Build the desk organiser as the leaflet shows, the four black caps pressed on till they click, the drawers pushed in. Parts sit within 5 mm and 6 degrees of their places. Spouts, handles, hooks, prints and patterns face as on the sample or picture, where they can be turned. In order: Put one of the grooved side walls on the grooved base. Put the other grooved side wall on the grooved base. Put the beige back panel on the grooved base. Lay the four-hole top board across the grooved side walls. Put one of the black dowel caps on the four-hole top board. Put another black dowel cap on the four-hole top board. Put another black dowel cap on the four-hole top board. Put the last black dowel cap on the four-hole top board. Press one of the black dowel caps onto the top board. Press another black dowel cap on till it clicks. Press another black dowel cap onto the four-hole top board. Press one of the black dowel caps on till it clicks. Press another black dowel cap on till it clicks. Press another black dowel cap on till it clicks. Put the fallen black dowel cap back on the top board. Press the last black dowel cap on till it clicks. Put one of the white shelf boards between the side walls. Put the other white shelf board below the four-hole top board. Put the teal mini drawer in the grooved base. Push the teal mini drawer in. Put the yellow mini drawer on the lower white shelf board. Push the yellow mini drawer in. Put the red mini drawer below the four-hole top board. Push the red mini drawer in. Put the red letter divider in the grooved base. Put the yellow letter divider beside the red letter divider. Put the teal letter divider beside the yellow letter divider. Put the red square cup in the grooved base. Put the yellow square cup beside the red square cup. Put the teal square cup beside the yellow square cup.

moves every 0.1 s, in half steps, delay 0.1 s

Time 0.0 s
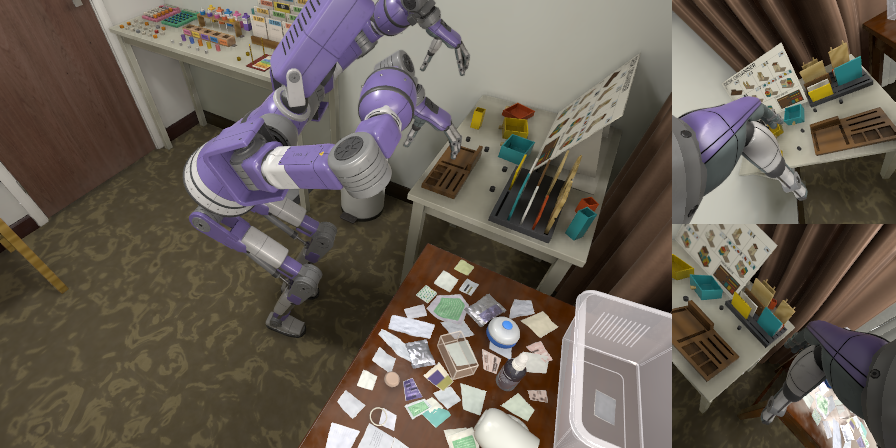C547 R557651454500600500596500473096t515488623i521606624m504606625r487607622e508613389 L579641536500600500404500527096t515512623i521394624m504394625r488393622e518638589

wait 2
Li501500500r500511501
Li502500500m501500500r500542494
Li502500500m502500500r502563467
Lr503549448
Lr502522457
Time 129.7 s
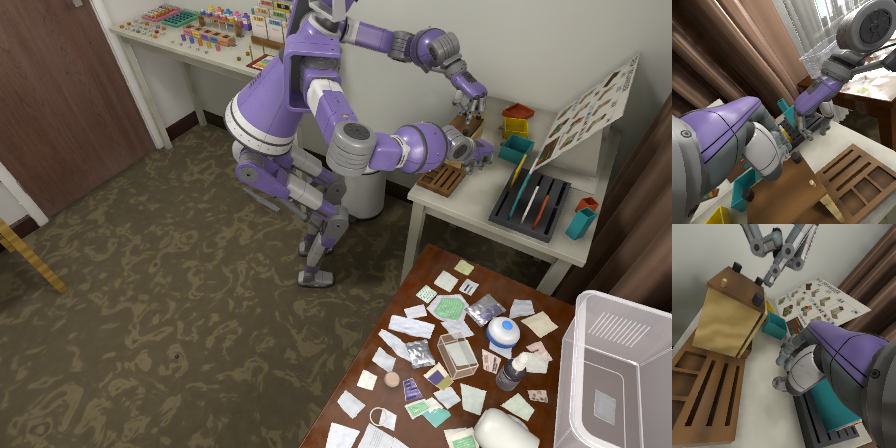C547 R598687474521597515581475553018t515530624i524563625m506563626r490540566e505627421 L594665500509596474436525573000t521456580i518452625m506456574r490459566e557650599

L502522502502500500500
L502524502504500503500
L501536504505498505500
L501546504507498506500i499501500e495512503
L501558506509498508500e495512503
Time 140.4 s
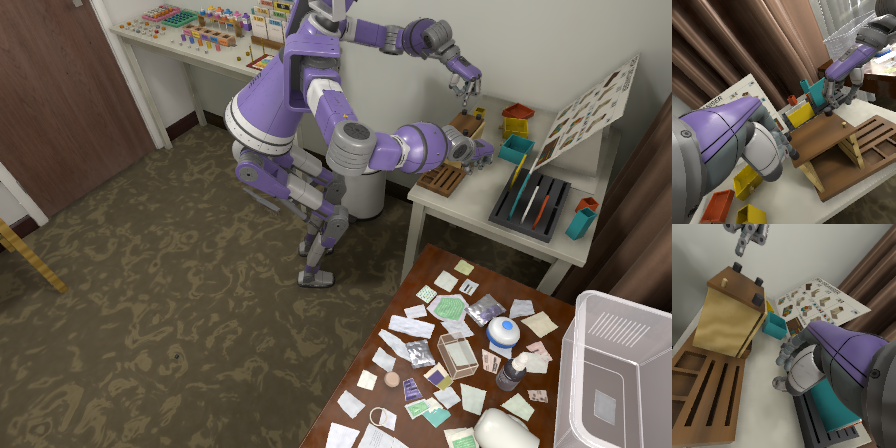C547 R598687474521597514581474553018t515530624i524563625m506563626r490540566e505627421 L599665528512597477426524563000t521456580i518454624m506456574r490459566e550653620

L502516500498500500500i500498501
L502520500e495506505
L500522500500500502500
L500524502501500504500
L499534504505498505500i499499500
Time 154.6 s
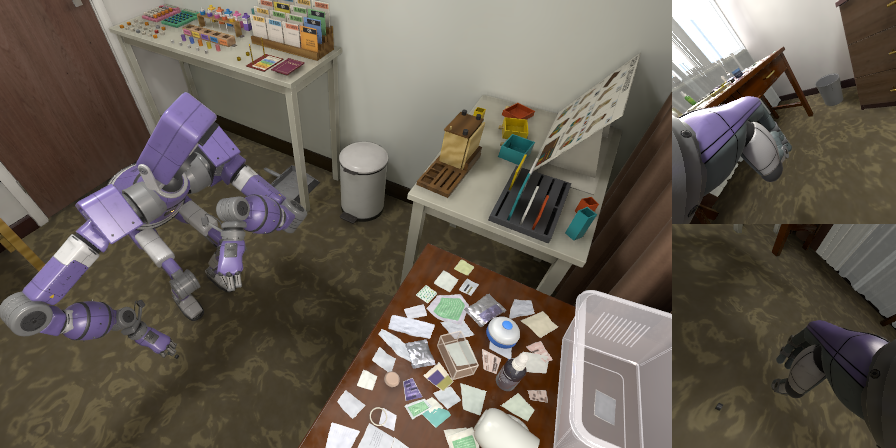C547 R331839410485599508592517465026t515527624i524567625m506567626r490540566e288726382 L419730403492596475490525596000t521456580i517452624m506456574r490459566e454741482

R450584553506510520500e538576516
R454584556506510518500e535580526
R459578549503508515500e530572531
R475548530
R492518511
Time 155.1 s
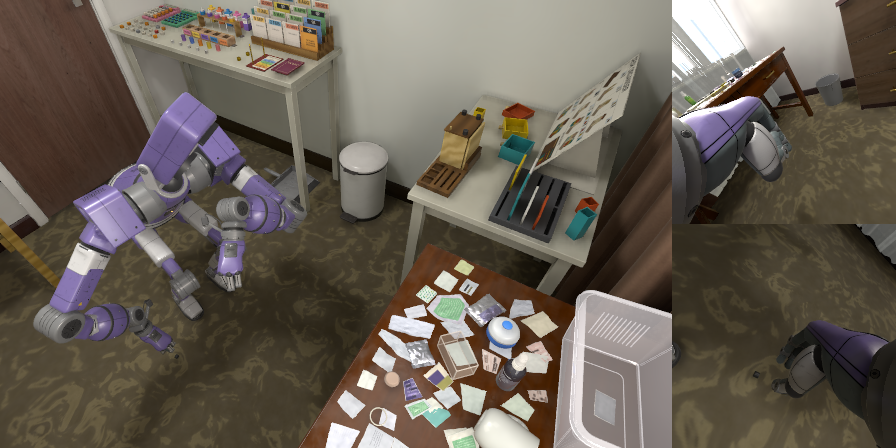C547 R318861425471595515585533459026t515527624i524567625m506567626r490540566e298746387 L419730403492596475490525596000t521456580i517452624m506456574r490459566e454741482

hold
hold
hold
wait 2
Rt499496501i499506502m500496497
Rt499484502i497518503m499484486
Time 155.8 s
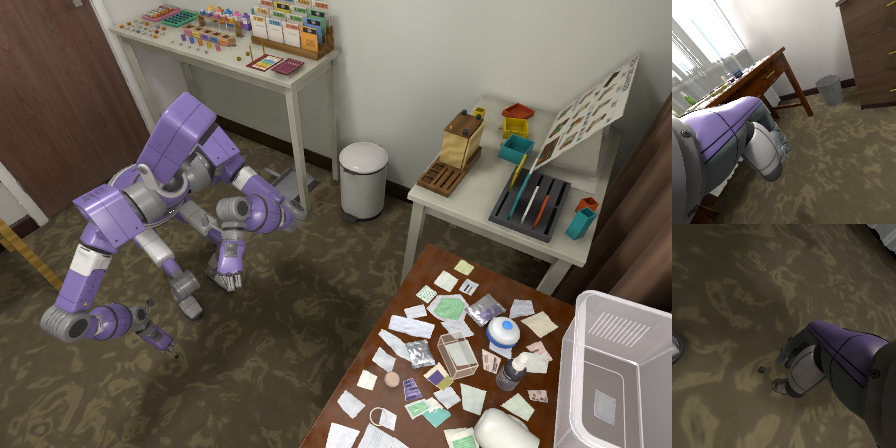C547 R317863426470594515585534458026t515527624i524567625m506567626r490540566e299748388 L419730403492596475490525596000t521456580i517452624m506456574r490459566e454741482

Rt500471501i497530501m499479469
Rt501469498i495529497m500483460
Rt501477496i494519495m501493467
Ri495508497m501498484
Rm500499494
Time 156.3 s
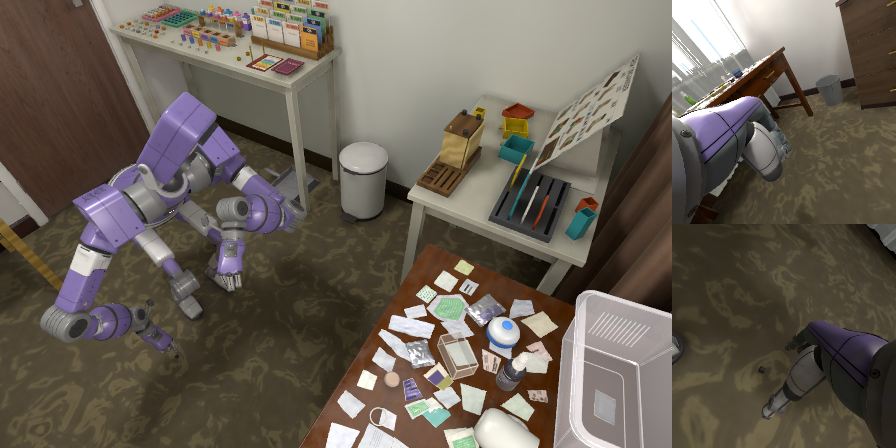C547 R317863426470594515585533458068t515491624i517603625m506544579r490540566e298748388 L419730403492596475490525596000t521456580i517452624m506456574r490459566e454741482

Rm500500497
hold
hold
hold
R500512502494500501500t500509502i500496501
R502522502488498499500t499515502i499491501
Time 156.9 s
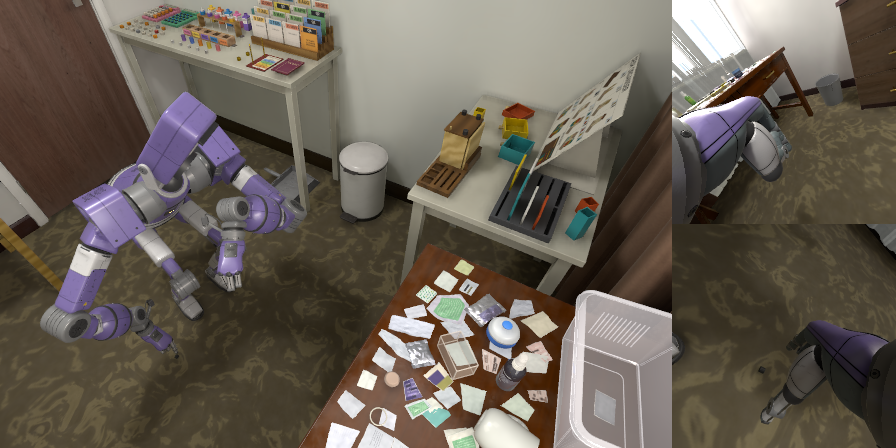C547 R317863426470594514585533458071t515488623i516603624m506543575r490540566e298748388 L419730403492596475490525596000t521456580i517452624m506456574r490459566e454741482

R504528503486496499500t499516501i499488500
R502528502486494499500t500511500
R502528502486496499500t500509499i500497498
R503526505486496499500t500512500i500494500
R503528505484496499500t500512500i500489500e517534526
